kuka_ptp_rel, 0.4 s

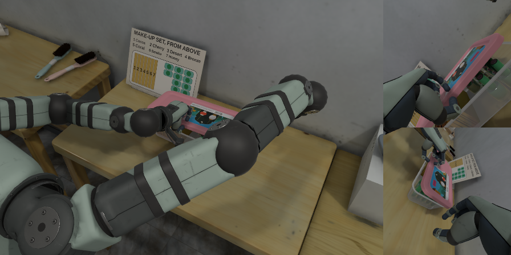R joints 116 36 40 51 33 -63 -115, 609 -315 146, 1 0 -100, 35 94 0, 13, tips 13 21 105, 13 57 106, 5 37 62, -8 34 55. L joints 61 0 106 93 -4 98 -107, 541 -99 100, 36 4 -93, -93 -9 -37, 8, tips 16 -24 92, 17 -51 92, 5 -38 53, -8 -36 47. Torso joints 618. Base. Camera -13 -536 795, 56 42 -71, 59 -81 -1

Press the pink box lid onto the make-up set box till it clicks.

R: PTP_REL {A1 0.03, A2 0.02, A3 0.00, A4 0.05, A5 0.02, A6 0.03, A7 0.00}
L: PTP_REL {A1 0.88, A2 0.37, A3 -2.79, A4 2.95, A5 -0.27, A6 2.65, A7 2.26}
L: GRIP(0.0)
